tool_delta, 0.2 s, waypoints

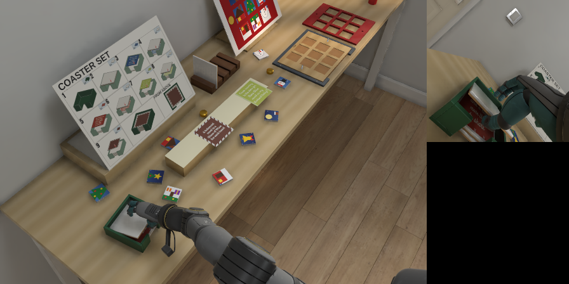R -204 1030 602, -37 89 27, -79 -45 41, 43, tips 13 8 104, 17 64 105, 3 64 105. Base. Camera 1094, 0 76 65, 100 0 0

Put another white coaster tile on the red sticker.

R500492509507507500505t500496500i500501500m500501500 B500501500
